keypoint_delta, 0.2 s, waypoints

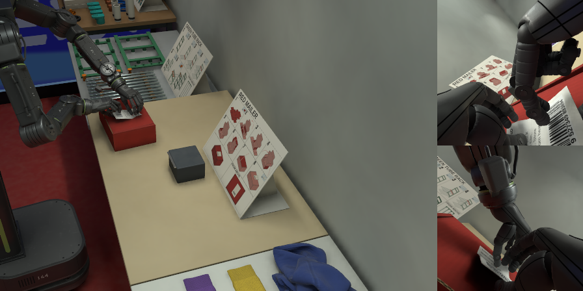R -380 1125 1697, 56 79 25, 72 -61 33, 18, tips 13 23 104, 20 55 105, 5 54 105, -8 34 55, -18 33 50. L -310 1133 1716, 32 90 -30, -69 44 58, 17, tips 14 -24 105, 18 -54 105, 3 -53 105, -10 -54 102, -23 -56 91. Base. Camera 1241, 2 60 80, 100 -4 0

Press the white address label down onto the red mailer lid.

R501501501496502498503497501t500500500m500501500r500500500l500500500 L500505502485510513514491488t492521500i500500500m500500500l500500500 B500500500
